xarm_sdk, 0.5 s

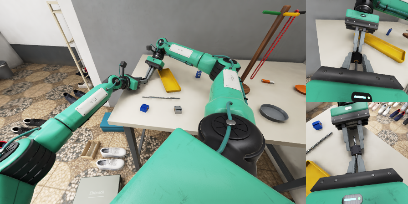R 556 -512 20, 0 69 -72, 100 1 1, 7. L 556 -468 22, 0 -94 -33, -100 0 -1, 33. Camera 110 -65 403, 49 -54 -69, -74 -67 0
right.set_servo_cartesian([556.4, -512.3, 20.4, 179.4, -43.9, 91.1])
right.set_gripper_position(52)
left.set_servo_cartesian([555.8, -467.8, 22.3, -179.0, -70.4, -90.8])
left.set_gripper_position(255)

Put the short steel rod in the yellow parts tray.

right.set_servo_cartesian([556.9, -529.5, 19.9, 179.4, -43.9, 91.2])
right.set_gripper_position(0)
left.set_servo_cartesian([556.3, -467.7, 21.8, -178.7, -70.4, -91.0])
left.set_gripper_position(0)
